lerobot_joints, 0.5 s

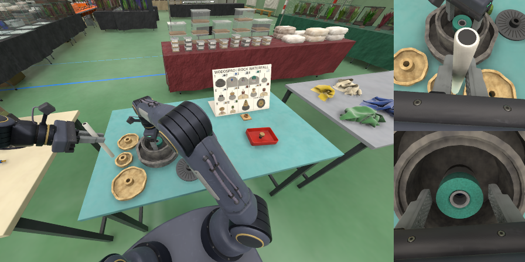R joints -50 53 -38 73 12 69 127, 517 9 70, 0 0 -100, 94 -34 0, 73. L joints 10 12 -1 89 32 74 84, 477 195 225, 19 -74 -64, -97 -25 0, 15. Torso joints 392. Base. Head -21 47. Camera 47 -28 606, 63 -25 -73, -37 -93 0
{"right_j1.pos": -49.7, "right_j2.pos": 53.1, "right_j3.pos": -38.4, "right_j4.pos": 73.2, "right_j5.pos": 12.1, "right_j6.pos": 69.0, "right_j7.pos": 127.1, "right_grip.pos": 66, "left_j1.pos": 9.6, "left_j2.pos": 12.5, "left_j3.pos": -1.4, "left_j4.pos": 89.3, "left_j5.pos": 31.9, "left_j6.pos": 74.3, "left_j7.pos": 83.7, "left_grip.pos": 13, "t1.pos": 392.3, "forward.pos": 0.0, "left.pos": 0.0, "turn_left.pos": 0.0, "pan.pos": -21.5, "tilt.pos": 47.0}

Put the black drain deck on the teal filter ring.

{"right_j1.pos": -50.6, "right_j2.pos": 51.1, "right_j3.pos": -39.1, "right_j4.pos": 70.8, "right_j5.pos": 11.2, "right_j6.pos": 73.3, "right_j7.pos": 127.6, "right_grip.pos": 67, "left_j1.pos": 9.4, "left_j2.pos": 12.4, "left_j3.pos": -1.3, "left_j4.pos": 89.4, "left_j5.pos": 31.9, "left_j6.pos": 74.1, "left_j7.pos": 83.8, "left_grip.pos": 1, "t1.pos": 392.3, "forward.pos": 0.1, "left.pos": 0.1, "turn_left.pos": 0.0, "pan.pos": -21.4, "tilt.pos": 47.0}
